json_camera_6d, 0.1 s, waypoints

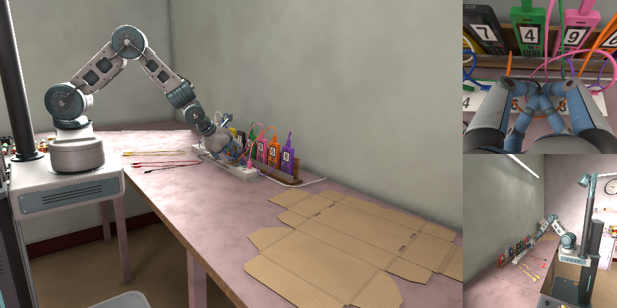R 8 17 1191, 53 63 57, -3 69 -73, 9, tips 0 -20 155, 18 0 155, 0 8 151, -8 0 151. Base. Camera 416, 1 -95 -30
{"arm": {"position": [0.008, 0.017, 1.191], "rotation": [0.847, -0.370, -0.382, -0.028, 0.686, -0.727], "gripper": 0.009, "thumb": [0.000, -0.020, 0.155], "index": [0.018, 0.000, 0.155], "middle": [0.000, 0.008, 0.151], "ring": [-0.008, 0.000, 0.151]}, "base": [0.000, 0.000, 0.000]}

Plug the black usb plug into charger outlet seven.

{"arm": {"position": [0.008, 0.019, 1.191], "rotation": [0.847, -0.369, -0.383, -0.026, 0.690, -0.723], "gripper": 0.000, "thumb": [0.000, -0.019, 0.155], "index": [0.016, 0.000, 0.154], "middle": [0.000, 0.016, 0.154], "ring": [-0.016, 0.000, 0.154]}, "base": [-0.001, 0.000, 0.000]}
